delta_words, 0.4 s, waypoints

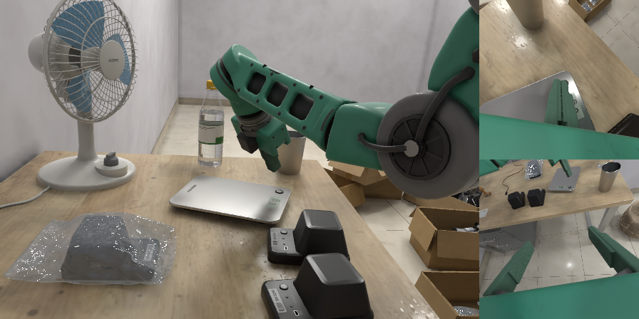R 512 132 762, -77 62 -15, -18 2 98, 104. L 92 281 785, 37 84 39, 62 9 -78, 0. Base. Camera 1085, 2 32 95, 100 -6 0

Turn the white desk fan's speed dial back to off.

R right 0 L left 73 up 7 tipaway 6 cw 18 tipleft 19 B500500500
